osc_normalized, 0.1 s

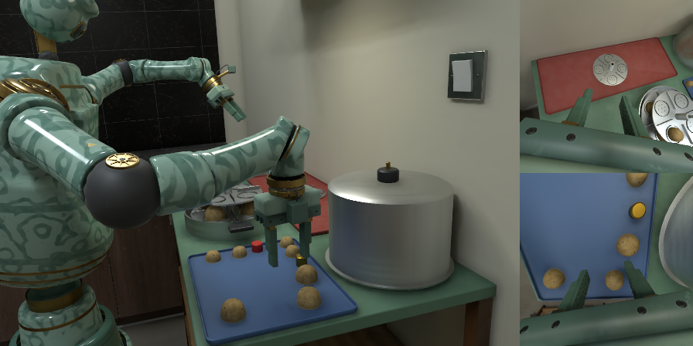R 493 -361 75, -1 1 -100, 99 17 -1, 55. L 569 297 268, 57 -31 -76, -48 -88 0, 44. Base. Camera 279 -996 399, 25 94 -24, 96 -27 -6

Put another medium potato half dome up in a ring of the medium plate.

[0.026, -0.090, -0.017, -0.005, 0.002, -0.012, -0.01, 0.000, 0.000, 0.000, 0.000, 0.000, 0.000, 0.21, 0.000, 0.000, 0.000]
